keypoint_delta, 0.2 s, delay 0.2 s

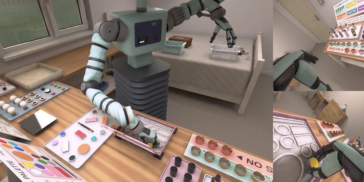R 35 620 504, 0 100 0, 99 0 -17, 27, tips 13 20 105, 20 60 105, 6 59 105. L 388 232 762, 0 100 0, -52 0 85, 81, tips 13 10 103, 18 -89 104, 3 -90 105. Base. Camera 642, -2 53 84, 100 4 0

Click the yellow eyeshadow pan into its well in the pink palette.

R500490500504500499495500501t500504500i500498500m500498500 L500500500 B500500500
